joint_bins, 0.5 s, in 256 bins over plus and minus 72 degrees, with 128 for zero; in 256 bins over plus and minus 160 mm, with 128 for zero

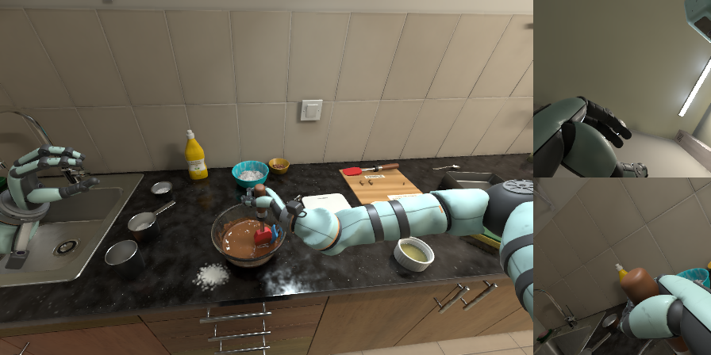R joints 78 56 -90 119 -18 -41 -152, 475 19 228, 9 98 -17, 100 -8 5, 0, tips 10 55 91, 18 36 62, 4 32 58. L joints 96 89 -120 104 -84 -112 -109, 407 254 375, 21 -98 5, 15 -2 -99, 30, tips 13 -18 104, 18 -61 106, 3 -60 105. Torso joints 329. Base. Head -6 33. Camera 106 -8 565, 80 -8 -59, -10 -100 1

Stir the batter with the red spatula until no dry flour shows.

127 108 134 103 119 134 133 0 128 128 128 128 128 128 128 128 128 128 129 128 129 128 128 128 94 128 128 128 128 128 128 128 128 128 128 128 128 128 128 128
